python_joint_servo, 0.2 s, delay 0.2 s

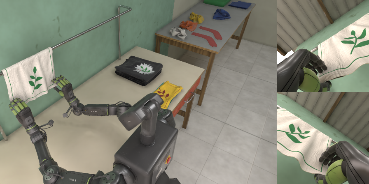R joints 66 11 -65 44 -107 -64 154, 744 -106 1107, 94 9 34, -34 -3 94, 29, tips 15 22 124, 21 66 125, 4 66 125, -12 67 121, -28 90 109. L joints 67 14 -63 45 -108 -62 157, 748 136 1126, 93 -10 34, 34 -4 -94, 28, tips 15 -23 124, 21 -66 126, 4 -66 125, -12 -67 122, -28 -69 109. Torso joints 340. Base. Camera -266 574 1968, 40 -66 -63, -84 -54 3
right.servo_j([1.151, 0.189, -1.137, 0.764, -1.861, -1.113, 2.690])
right.gripper.move(0.029)
right.move_thumb(0.015, 0.022, 0.124)
right.move_index(0.021, 0.066, 0.125)
right.move_middle(0.004, 0.066, 0.125)
right.move_ring(-0.012, 0.067, 0.121)
right.move_little(-0.028, 0.090, 0.109)
left.servo_j([1.170, 0.246, -1.105, 0.787, -1.879, -1.074, 2.737])
left.gripper.move(0.028)
left.move_thumb(0.015, -0.023, 0.124)
left.move_index(0.021, -0.066, 0.126)
left.move_middle(0.004, -0.066, 0.125)
left.move_ring(-0.012, -0.067, 0.122)
left.move_little(-0.028, -0.069, 0.109)
torso.move(0.340)
base.move(0.000, 0.000, 0.000)

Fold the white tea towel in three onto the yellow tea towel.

right.servo_j([1.150, 0.184, -1.139, 0.752, -1.864, -1.120, 2.696])
right.gripper.move(0.015)
right.move_thumb(0.015, 0.030, 0.125)
right.move_index(0.021, 0.058, 0.125)
right.move_middle(0.004, 0.058, 0.125)
right.move_ring(-0.012, 0.059, 0.122)
left.servo_j([1.165, 0.246, -1.107, 0.785, -1.881, -1.079, 2.740])
left.gripper.move(0.013)
left.move_thumb(0.015, -0.031, 0.124)
left.move_index(0.021, -0.056, 0.126)
left.move_middle(0.004, -0.058, 0.125)
left.move_ring(-0.012, -0.059, 0.122)
left.move_little(-0.028, -0.061, 0.109)
